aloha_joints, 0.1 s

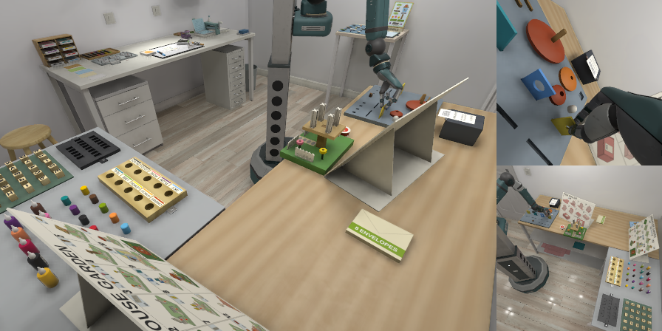R joints 56 55 109 -26 -34, 367 -470 867, -19 -32 -93, 87 -50 0, 0, tips 15 39 124, 16 54 126, 6 43 72. Torso joints 748. Base. Camera -17 -1560 1357, -14 77 -62, 99 16 -2
[0.981, 0.955, 1.906, -0.455, -0.586, 0.00, 0.015, 0.039, 0.124, 0.016, 0.054, 0.126, 0.006, 0.043, 0.072, 0.748, 0.000, 0.000, 0.000]

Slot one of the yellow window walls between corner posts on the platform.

[0.980, 0.956, 1.906, -0.454, -0.585, 0.01, 0.016, 0.043, 0.123, 0.017, 0.051, 0.125, 0.006, 0.044, 0.069, 0.748, 0.000, 0.000, 0.000]
